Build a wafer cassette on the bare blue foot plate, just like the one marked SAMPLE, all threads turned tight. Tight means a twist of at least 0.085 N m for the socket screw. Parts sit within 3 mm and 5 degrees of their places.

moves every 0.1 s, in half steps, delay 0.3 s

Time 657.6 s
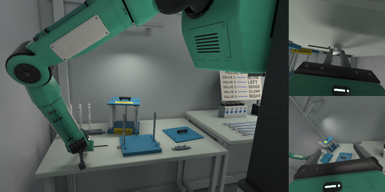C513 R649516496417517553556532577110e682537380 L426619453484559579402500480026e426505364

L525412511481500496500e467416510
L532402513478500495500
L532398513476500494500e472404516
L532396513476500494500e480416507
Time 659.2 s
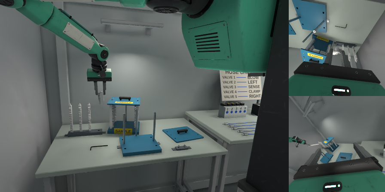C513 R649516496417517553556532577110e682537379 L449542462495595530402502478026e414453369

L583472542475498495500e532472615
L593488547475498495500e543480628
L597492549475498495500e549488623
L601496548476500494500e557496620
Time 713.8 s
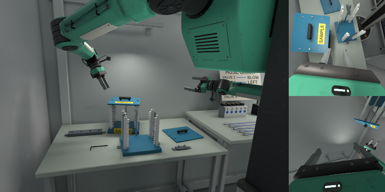C513 R570541524424505565442541429110e685537431 L447547499547588496490500400040e431482410

R440602475434510496500e467482588
R454608471436514489500e467476591
R473608468438518482500e466470589
R494606468444522477500e466464587
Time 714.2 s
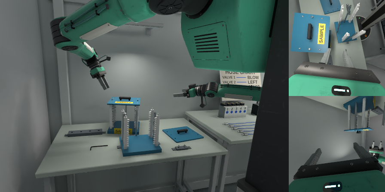C513 R555561522428533561437505423110e678535447 L447547499547588496490500400040e431482410

R514600470451524473500e466460581
R532588476459524470500e470460573
R545576483466526469500e472460566
R553562489474526469500e474464556
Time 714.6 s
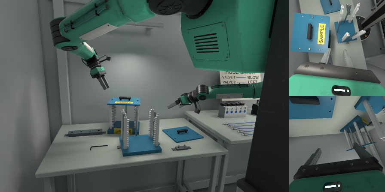C513 R554584516445565552424486436110e672529463 L447547499547588496490500400040e431482410

R554548493481524471500e479468547
R551534496488520476500e481472537
R541522499492516481500e486478527
R528512500495510488500e490486519
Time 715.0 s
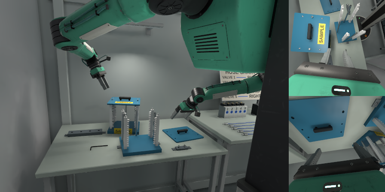C513 R564598514470584546411493454110e667521474 L447547499547588496490500400040e431482410

R514506498
R504500499499500498500
hold
hold
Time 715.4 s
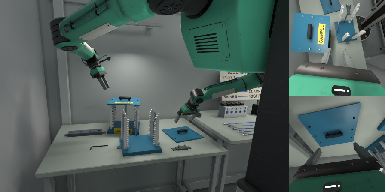C513 R570601514482588544408500462110e666518478 L447547499547588496490500400040e431482410

R500500497
R502508499
R503518500500502500500
R504530502
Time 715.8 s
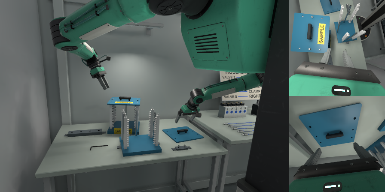C513 R570601514482588544408500461110e666518478 L447547499547588496490500400040e431482410

R504542502
R504548502
R504550505500500497500
R501546507e472514498
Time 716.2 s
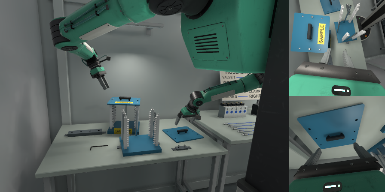C513 R571607515482588544407500462110e664521477 L447547499547588496490500400040e431482410

R498540507500502500500e473512499
R498530510
R498522507
R500514506
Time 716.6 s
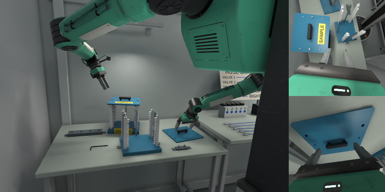C513 R571617516483588544407501463110e660524475 L447547499547588496490500400040e431482410

R501510504
hold
R500500500
hold
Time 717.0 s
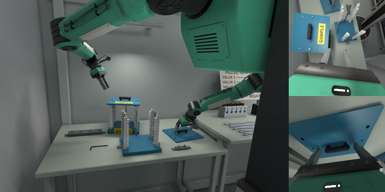C513 R570621518483588544407501463110e657526475 L447547499547588496490500400040e431482410

hold
R502498499500500500460
R502498499500500500460
R502498499500500500460
R502500499500500500460
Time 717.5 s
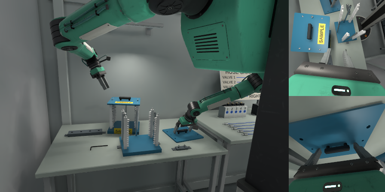C513 R570622518483588544407501463110e657526475 L447547499547588496490500400040e431482410

R502498499500500500490
R502490499500500500490
R500480497500500500490
R497460497
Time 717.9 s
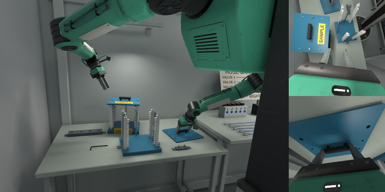C513 R570622518483588544407501463080e657526475 L447547499547588496490500400040e431482410

R492442494
R485422489e508476519
R476408484501502502500e502476521
R466400479e495478522
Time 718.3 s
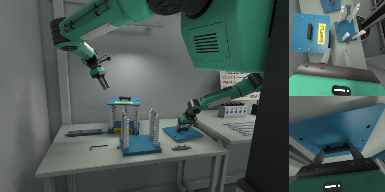C513 R570615518483588544407501463080e659524476 L447547499547588496490500400040e431482410

R462396477500504500500e488480523
R459392477e481482524
R458392475500504500500e477482525
R460394474e473482523
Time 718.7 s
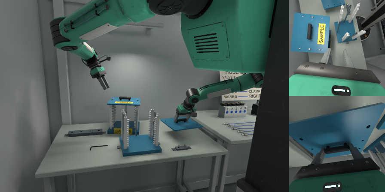C513 R563596514484588544406501465080e660519480 L447547499547588496490500400040e431482410

R460392474501504502500e467482526
R455396472e458484525
R451408470501502502500e448488523
R441424464498504501500e432496518
